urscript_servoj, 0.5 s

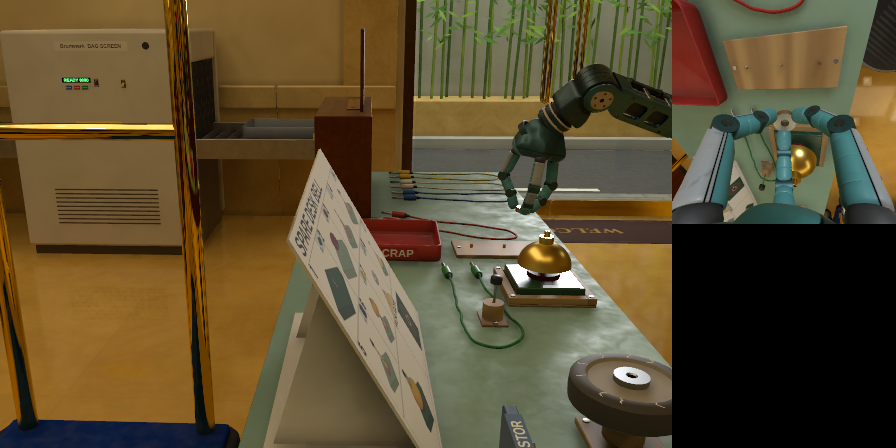R joints 39 21 88 -32 -73 -128, 428 -360 993, 12 -13 -98, -1 99 -13, 22, tips 0 -18 152, 17 10 152, -17 10 152. Torso joints 830. Base. Camera 1582 106 1323, -75 -59 -29, -62 78 0
servoj([0.6835, 0.3617, 1.5438, -0.5598, -1.2749, -2.2368])
rq_move(218)
set_thumb([0.000, -0.018, 0.152])
set_index([0.017, 0.010, 0.152])
set_middle([-0.017, 0.010, 0.152])
set_torso([0.830])
set_base([0.000, 0.000, 0.0000])

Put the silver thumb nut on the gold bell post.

servoj([0.6057, 0.4701, 1.4919, -0.2300, -1.2604, -2.8041])
rq_move(243)
set_thumb([0.000, -0.010, 0.148])
set_index([0.006, 0.004, 0.146])
set_middle([-0.006, 0.004, 0.147])
